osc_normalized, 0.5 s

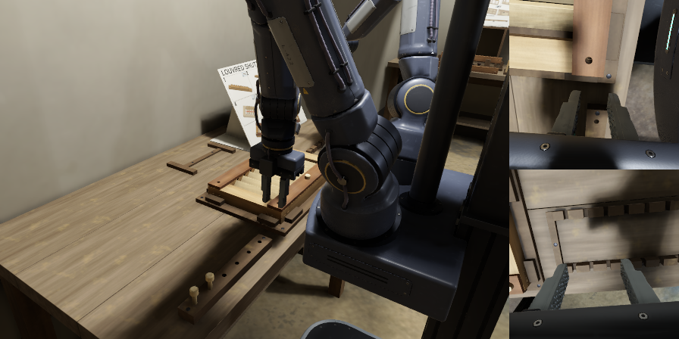R 325 -378 963, 0 0 -100, 0 -100 0, 60. L 251 139 908, 0 0 -100, -100 0 0, 30. Base. Camera -97 773 1338, 48 -76 -44, -84 -55 2

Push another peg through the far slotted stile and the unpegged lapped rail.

[-0.001, 0.003, 0.001, 0.000, 0.000, 0.000, -0.08, -0.034, 0.703, 0.002, -0.008, 0.002, 0.000, 0.45, 0.000, 0.000, 0.000]
